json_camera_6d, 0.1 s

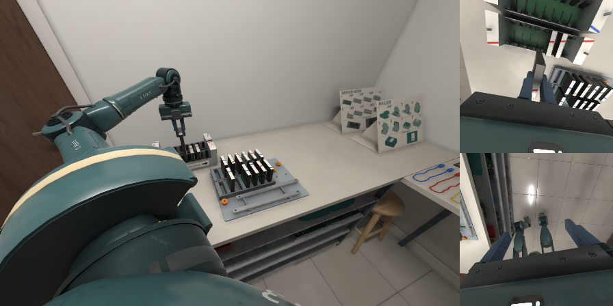R 370 165 156, 0 81 59, 59 48 -65, 110. L -204 -82 636, 1 81 58, 94 -20 27, 14. Base. Head 54 36. Camera 538, 0 -81 -59
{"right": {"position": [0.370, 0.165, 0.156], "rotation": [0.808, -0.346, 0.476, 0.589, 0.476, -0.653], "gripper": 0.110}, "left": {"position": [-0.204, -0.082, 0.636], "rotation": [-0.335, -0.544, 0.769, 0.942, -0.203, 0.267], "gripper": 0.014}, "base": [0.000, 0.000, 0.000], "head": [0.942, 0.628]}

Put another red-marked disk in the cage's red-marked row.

{"right": {"position": [0.371, 0.165, 0.156], "rotation": [0.808, -0.346, 0.476, 0.589, 0.476, -0.654], "gripper": 0.110}, "left": {"position": [-0.251, -0.092, 0.653], "rotation": [-0.334, -0.547, 0.767, 0.942, -0.200, 0.268], "gripper": 0.000}, "base": [0.000, 0.000, 0.000], "head": [0.939, 0.628]}
